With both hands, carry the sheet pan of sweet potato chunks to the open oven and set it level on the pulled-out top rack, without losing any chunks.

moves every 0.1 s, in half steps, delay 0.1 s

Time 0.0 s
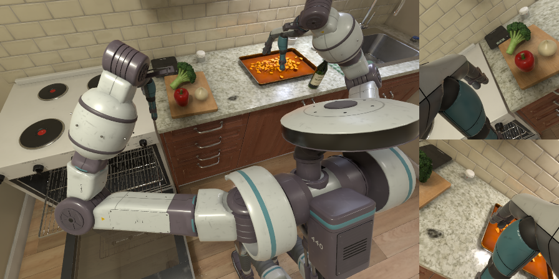C552 R573617455500600500468500595119t521486652i530630654m506630655e673631435 L447621386500600501532501405119t521513652i530370654m506370654e407649298

hold
R502502505499502502500t500503501i500497501m500496500 L505500504500498500500t500497501i500503501m500504500
R508504512498506504500t500507501i500493501m500493500e518494492 L512502513501496498500t500493501i500507501m500507500e501492509
R521508528495512507500t500510501i500490501m500490500e541486480 L528506531499492497500t500490501i500510501m500510500e499482523
R534510542494518510500t500511500i500490500m500489500e562478469 L543510548498488495500t500489500i500510500m500511500e501472539
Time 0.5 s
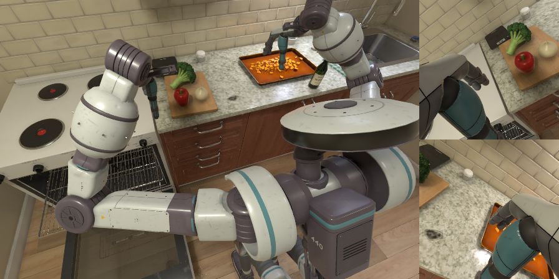C552 R573618457499600499471501596113t521491653i530624655m506625654e675630434 L449621388501600501533501406113t522508653i530376655m506375654e407649299

R547514558491522516500t500510500i500490500m500489500e578472459 L559512566499484493500t500490500i500510500m500511500e504466558
R554518568490526520500t500511500i500490500m500489500e574484457 L567514578499480493500t500490500i500510500m500511500e507456568
R561518573490530520500t500511500i500489500m500489500e559506466 L572516584500478494500t500489500i500511500m500511500e511452574
R560520575490530520500t500511500i500490500m500489500e545520475 L571516585501478492500t500488500i500510500m500511500e514448571
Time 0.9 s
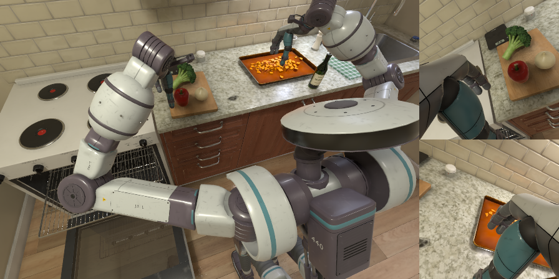C552 R582621468488599493487505599086t522505653i530611655m506611654e688626427 L461624401505600499545497411086t522496653i530389655m506389654e408641310

R560518575491528518500t500511500i500490500m500489500 L572518588501478492500t500488500i500510500m500511500e517442570
R559516572491526518500t500511500i500490500m500489500 L570516587501480492500t500489500i500511500m500511500e522434567
R561514568491524516500t500510500i500489500m500489500 L571516585501480492500t500490500i500511500m500511500e526430567
R563514567491524516500t500509500i500489500m500489500e515510489 L571516585501480492500t500491500i500511500m500511500e530428564
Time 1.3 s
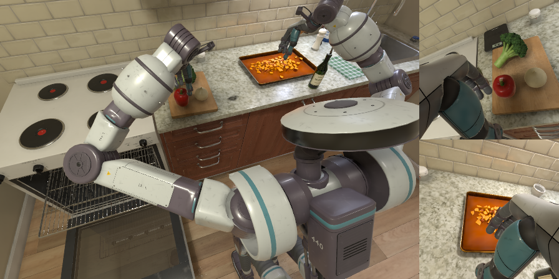C552 R594624483473596489505513599059t522518653i530598655m506597655e696630423 L476627419511599500558493418059t522482653i530403655m506403655e412629326

R562518569492524514500t500509500i500488500m500489500e523516486 L570518587501480492500t500491500i500506500m500505500e533426566
R562516569494524515500t500509500i500494500m500495500 L567516590501480492500t500498500i500506500m500505500e541442573
R563516567495522513500t500507500i500495500m500495500 L567516590501480492500t500498500e548466587
R564514565493520512500t500505499i500493499m500497499 L567518588501482492500t500501500m500501500e551466582
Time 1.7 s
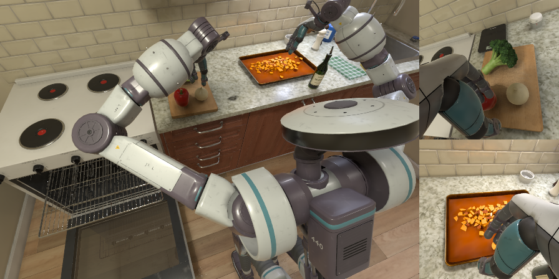C552 R607627497462592488520520596037t521529653i530586655m506586655e700633419 L491631437516599501568489428042t522474653i530412655m506411655e420615340

R564512565494520510500t500499500i500498500m500498500 L567518590501482492500t500493499i500505499m500502499e555460577
R565514563495520511500t500501500 L565518589501482492500t500499500i500500499m500501500e560474581
R565514562495518511500t500507499i500497499m500498500 L567518590502484494500t500498500i500501500e563490584
R567518562494516510500t500501500i500501500m500499500 L567520590500484494500i500497500e568500587
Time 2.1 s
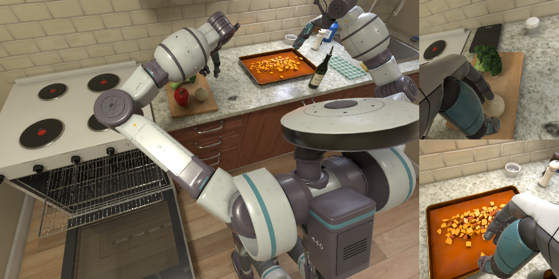C552 R620630511453587490531527591032t521531653i530583655m506584654e703634418 L505634455521598502576485437036t522471653i530415654m506413654e431608358

R567516564496516509500 L566520592500484494500e573500584
R567516562497516507500m500501500 L566520592500484494500i500499500e576500579
R566518560497514507500 L567520590502484494500
R566518560497512507500 L569518589502486494500
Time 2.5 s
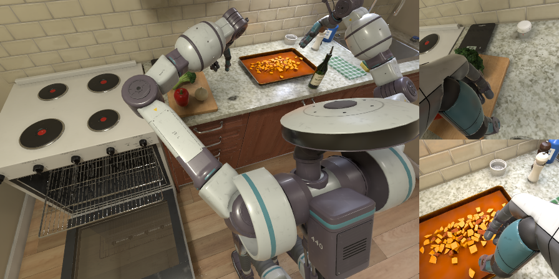C552 R634633524446584491538534586031t521532653i530583655m506583654e703636417 L519638474525597504582481447037t522471653i530413654m506413654e446608375

R566522560497512507500 L569522589502486494500
R566524560498512506500 L569522589500486494500e589506563
R566530560498510504500 L567524588500486494500e596504561
R567532558498510504500 L568522587502488494500e599508558
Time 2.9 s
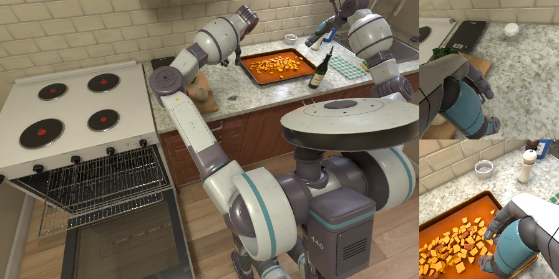C552 R648637537441580493543538582031t521532653i530584655m506584654e701636419 L533642492528596506587477455037t522471653i530414654m506413654e465609389

R565538557498508504500 L571528585502488496500e605516554
R563542556498508504500 L571532585502490496500e609516549
R561552556499506502500 L568542582502490496500e613520547
R558558552499506502500 L567548579502490496500e612526538
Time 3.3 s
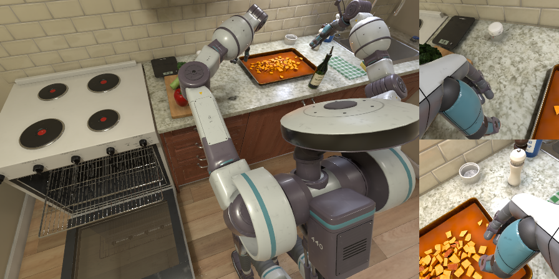C552 R661645548438578495546542579031t521532653i530584655m506584654e696636423 L547647510531595508589474462037t522471653i530414654m506413654e487611401

R552566547 L560558570502492496500e611534535
R543566542 L554562563503494497500e598534525
R530562532501502498500 L538562548503494499500
R521554522 L527556533503496499500
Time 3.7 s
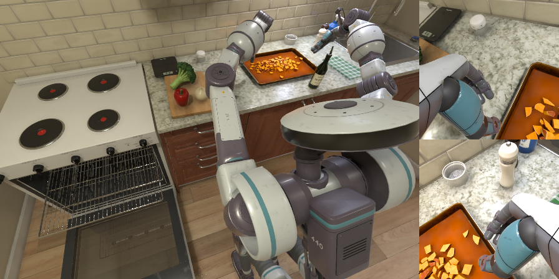C552 R672659557437577495547543577032t521532653i530584655m506584654e688636428 L559659524532594509590472467037t522471653i530414654m506413654e510616408

R512538513 L517542522
R506524507 L508532512
R501514503 L504516506
L502508501
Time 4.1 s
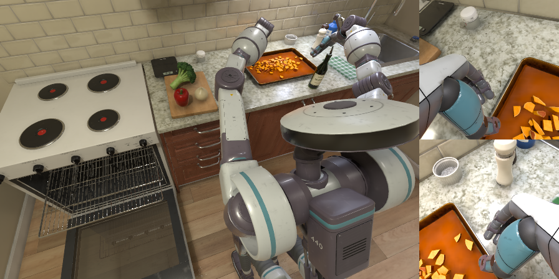C552 R674666560437578496547543577032t521532653i530584655m506584654e685638430 L562666528532594510591472468037t522471653i530414654m506413654e520622410

hold
hold
L500500500
hold
hold
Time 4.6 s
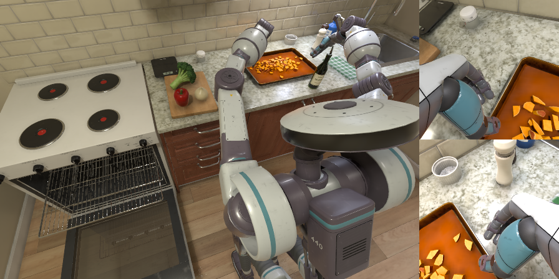C552 R674667560438578496547542577032t521532653i530584655m506584654e686638429 L562667528532594511591472468037t522471653i530414654m506413654e520622410

R500504500 L499502502
R498510499500502500500
R496512500 L501504503
R496512500 L500504504
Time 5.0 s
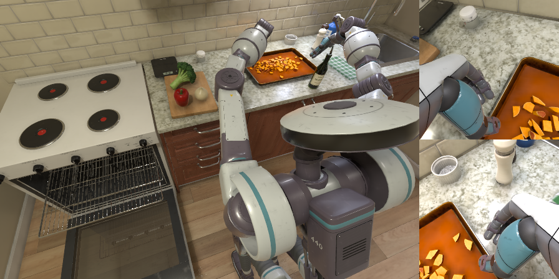C552 R674668560438578496548542577032t521532653i530584655m506584654e686639429 L562667528533594511591472468037t522471653i530414654m506413654e520622410

R496510498 L498504504
R498512499 L497504503
R496512498501502503500 L499504502
R496512498 L499504502
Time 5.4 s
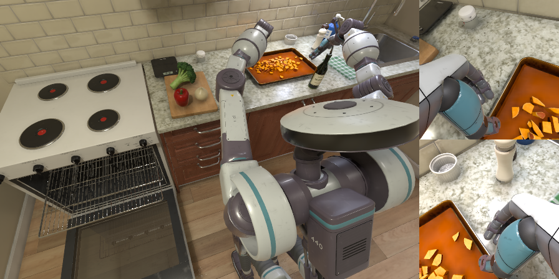C552 R673670560437578497548542577032t521532653i530584655m506584654e687641429 L562668529533594511591472468037t522471653i530414654m506413654e521623410

R500512500 L499506502
R500510500 L499510502
R500512500 L500512500
R500512500 L500512500
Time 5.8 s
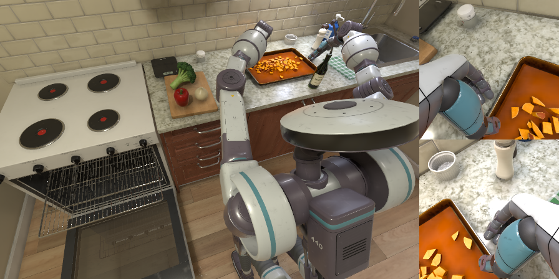C552 R673673560437577497548542577032t521532653i530584655m506584654e688643428 L562670529532594511591472468037t522471653i530414654m506413654e521624410

R500512500 L500512500
R500512500 L500512500
R500512500 L500512500
R500512500 L500512500
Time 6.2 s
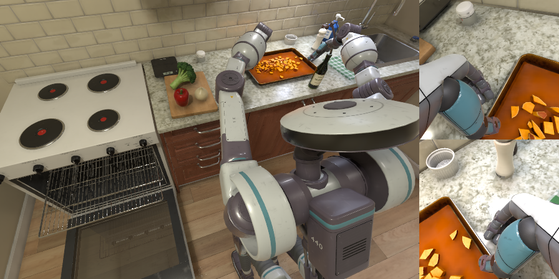C552 R673675560437577497548542577031t521532653i530584655m506583654e689644427 L562672529532594511591472468037t522471653i530414654m506413654e521625410

R500498500 L500496500
hold
Rm499502501
hold
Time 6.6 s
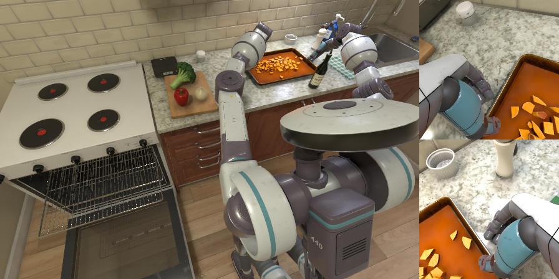C552 R673675560437577497548542577031t521532653i530584655m506584654e689644427 L562672529533594511591472468037t522471653i530414654m506413654e520625410

Rm500500501
hold
L500504500
L500508500
Rm500501499 L499512502
L499512502
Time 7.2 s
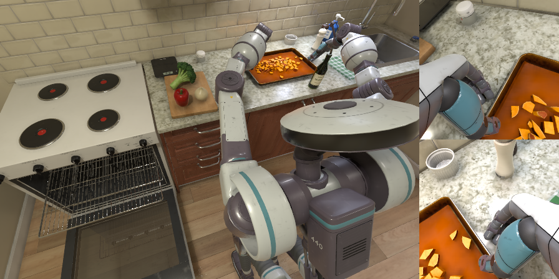C552 R673675560437577497548542577031t521532653i530584655m506583655e689644427 L562673529532594511591472468037t522471653i530414654m506413654e520626410

L500512500
L500512500
L500512500
L500500500
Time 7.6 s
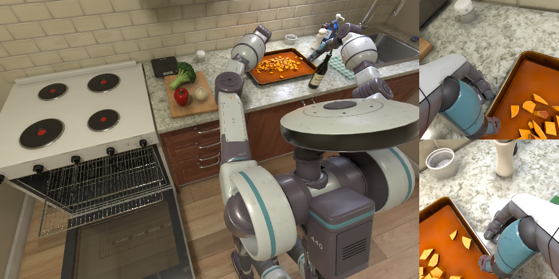C552 R673675560437577497548542577032t521532653i530584655m506584654e689644427 L562675530532594511591472468037t522471653i530414654m506414654e520627410

L503498499
L502498501m499498501
Lm500499500
Rm500500501
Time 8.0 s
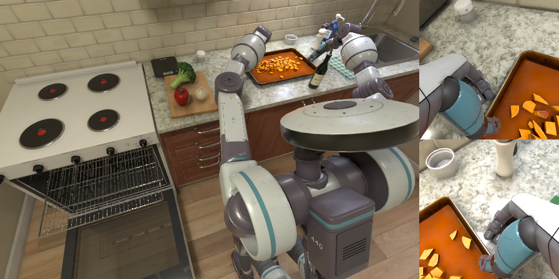C552 R673675560437577497548542577032t521532653i530584655m506584654e689644427 L562675530532594511591472468037t522471653i530414654m506414654e520627410

hold
Rt500501500i500498500 Lt500499500i500501500m500501500
R498502499t500504500i500495500m500496500 L504502502t500495500i500504500m500504500
R494504498i500494500m500495500 L506502500i500504500
R493504497t500504500i500494500m500494500 L508502501t500496500i500505500m500505500
R493504497t500504500i500494500m500495500 L506502502t500496500i500505500m500504500
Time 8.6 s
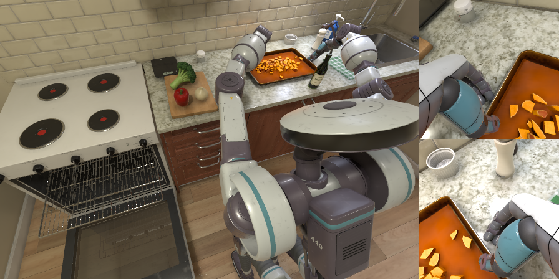C552 R672675560437577497548542577025t521535653i530579655m506581655e689644427 L563675530533594511591472468031t522467653i530417654m506416654e521627410

R492504499i500497500m500495500 L506504502t500496500i500505500m500505500
R490504498t500503500i500499499m500494499 L508504501i500505500m500504500
R486504497t500504500m500494500 L508504501t500496500i500499500m500504500
R486506497t500504500m500495500 L508502501t499496500m500504501
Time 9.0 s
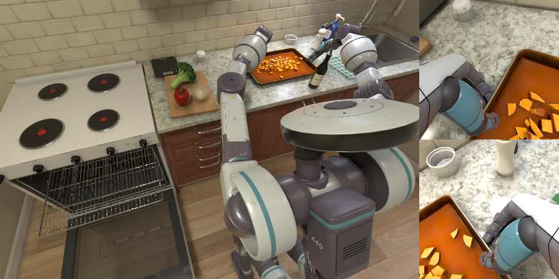C552 R672676559437577498549542576017t522538653i530578655m506574655e690645427 L564676530532594511591472468021t522463653i530420655m506422654e523628410

R484506498t500504500i500498499m500495500 L510504502t499496500m500504501
R486504498t500504500i500498500m500495500 L510504502t500496500m500504501
R486502498t500504500i500498499m500495500 L510504502t500496500m500505500
R487500499t500504500 L509504504t500496500m500505500
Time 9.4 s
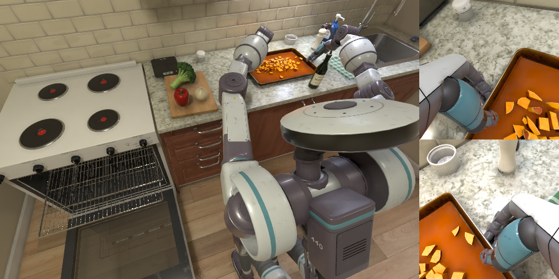C552 R670677559437578498549542576011t522543653i529582655m506567654e691646426 L565676530532594511591473469016t521459653i529417655m506427655e524628411

Rt500504500m499500500 L511504505t500496500m500506500
R487500499t499504500i501497499m500500499 L512506503t500496500i501502500m500505500
Rt499504500i501498499 L512506503t500496500m500500499
Rt500504500 Lt500496500
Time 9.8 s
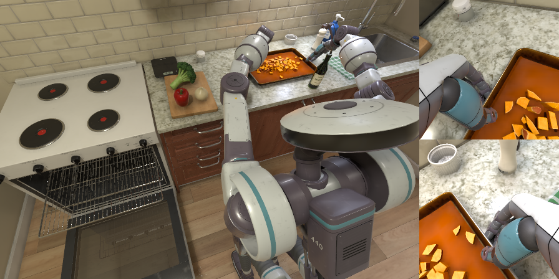C552 R670677558437578498549542576007t522548653i529584655m505567655e691646426 L565676530532594511591473469010t522454653i529416655m506432656e526628411

Rt500501499i500495499 Lt500496500
Rt501506497i500491498m500496498 Lt500499499i501504499m500504499
Rt501511495i500487497m500494498 Lt500495498i501507499m500506499
Rt501512496i500486497m501493498 Lt501491496i501511498m500507498
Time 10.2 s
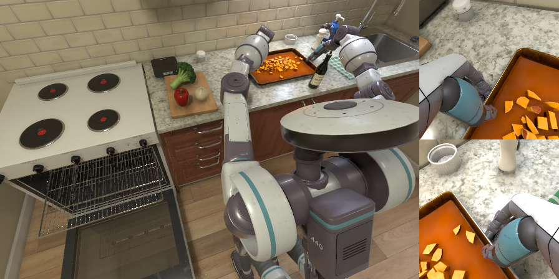C552 R670677558437578498549542576004t522551652i529584655m506568654e691646426 L565676530532594511591473469006t522450653i529416655m506431655e526628411

Lt501488495i501513497m500507497
hold
Rt500510496 Lm501506497
R487496501 L513500501t500494498
R487490501 L513494499
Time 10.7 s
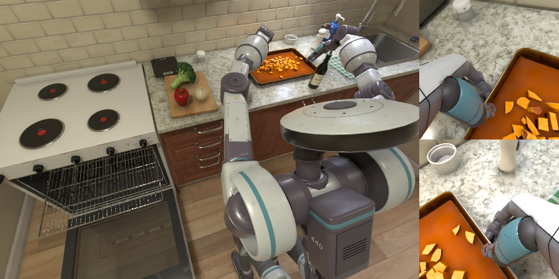C552 R670677558437578498549542576001t523553652i529582655m506567655e691646426 L565676531532594511591473469000t523444650i529418654m506433655e526628411

R487478501 L515480500
R486464498501496503500 L514466497
R485448494 L514452493t499494498
R484442491t499508497m500491496 L513446488503502499500m500507496
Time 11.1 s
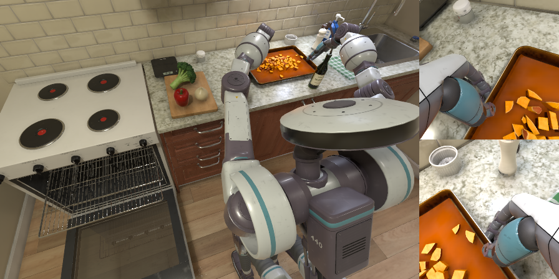C552 R670673559438578497549542576001t523554651i529582655m506569655e691645426 L565673531532594511591473469000t523443650i529418655m506432655e527626410

R482442492501496503500 L512444486501500498500t499495498m500508496
R481446494 L512446486501500498500
R482456497501494503500 L512458487
R483468495 L513470490
